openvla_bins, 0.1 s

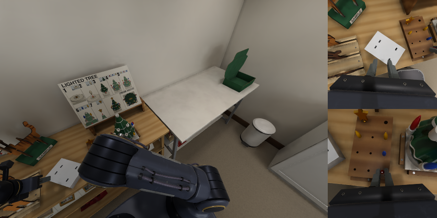R -330 288 703, -33 40 86, 69 -52 50, 11. L -553 325 518, -13 33 94, 96 -20 20, 28. Base. Camera 741, 0 -70 -71

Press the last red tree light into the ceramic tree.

128 124 125 128 128 128 0 128 128 128 128 128 128 66 128 128 128
